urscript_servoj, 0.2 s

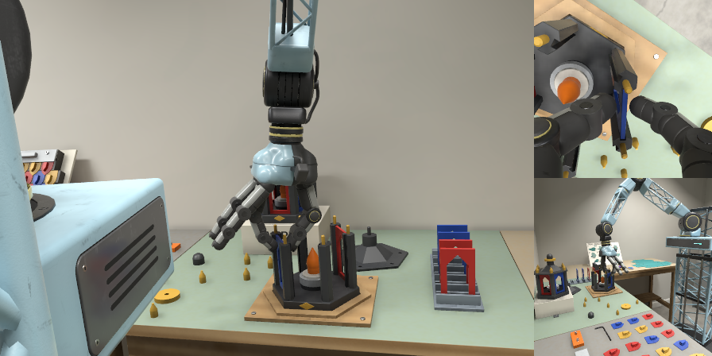R joints 39 49 30 105 -28 38 -103, 673 -149 129, -5 12 -99, -33 94 13, 12, tips 0 -19 176, 30 117 164, 0 17 178, -30 116 164. Torso joints 677. Camera -205 -253 423, 97 13 -20, 12 -99 -8
servoj([0.6758, 0.8605, 0.5252, 1.8327, -0.4861, 0.6645, -1.8009])
rq_move(235)
set_thumb([0.000, -0.019, 0.176])
set_index([0.030, 0.117, 0.164])
set_middle([0.000, 0.017, 0.178])
set_ring([-0.030, 0.116, 0.164])
set_torso([0.677])

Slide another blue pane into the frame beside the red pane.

servoj([0.6843, 0.8411, 0.5373, 1.8356, -0.4764, 0.6817, -1.8060])
rq_move(234)
set_index([0.030, 0.123, 0.158])
set_middle([0.000, 0.016, 0.178])
set_ring([-0.030, 0.123, 0.158])
